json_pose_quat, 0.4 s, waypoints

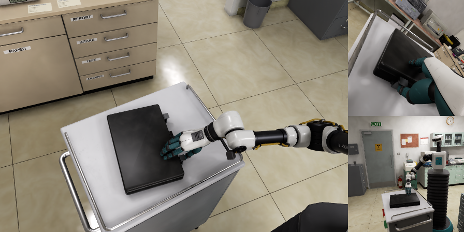R 446 -357 950, 22 4 -98, 95 24 22, 65, tips 21 44 124, 22 120 117, 5 128 119, -12 116 117, -28 104 102. Camera 525 122 1887, -3 -57 -82, -100 -6 8
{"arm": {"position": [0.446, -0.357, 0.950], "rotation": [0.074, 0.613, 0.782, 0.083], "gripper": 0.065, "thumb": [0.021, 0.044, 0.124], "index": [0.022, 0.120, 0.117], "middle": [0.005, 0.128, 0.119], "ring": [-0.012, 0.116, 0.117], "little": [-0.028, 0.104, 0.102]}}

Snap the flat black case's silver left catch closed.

{"arm": {"position": [0.441, -0.357, 0.960], "rotation": [0.102, 0.610, 0.777, 0.113], "gripper": 0.078, "thumb": [0.019, 0.013, 0.124], "index": [0.022, 0.113, 0.121], "middle": [0.005, 0.118, 0.123], "ring": [-0.012, 0.112, 0.120]}}
